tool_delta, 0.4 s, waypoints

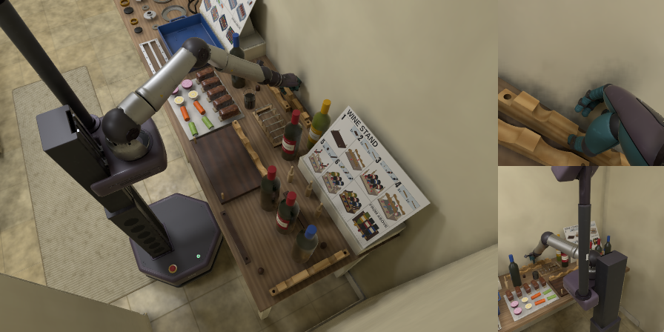R 175 1181 1074, 19 98 9, 88 -22 43, 39, tips 15 20 125, 24 74 126, 7 74 125, -10 40 66, -22 39 60. Base. Camera 1255, -2 87 49, 100 2 0

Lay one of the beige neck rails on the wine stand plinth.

R499493532500500500499t500500500r500500500l500500499 B500500500
